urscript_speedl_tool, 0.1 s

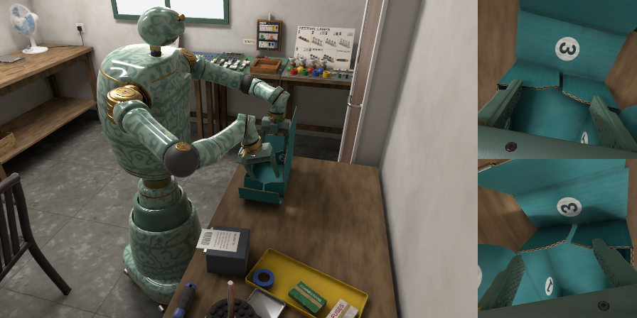R 89 699 1001, 35 94 0, -90 33 28, 83. L 142 712 1224, -4 99 -10, 97 1 -26, 83. Base. Camera 794, 0 53 85, 100 0 0

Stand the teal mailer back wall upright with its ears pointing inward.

speedl(in_tool([0.007, -0.051, -0.174, -0.08, 0.03, 0.28]), a=5) # right
rq_move(84) # right
speedl(in_tool([0.000, 0.000, 0.000, 0.00, 0.00, 0.00]), a=5) # left
rq_move(72) # left
set_base([0.000, 0.000, 0.00])
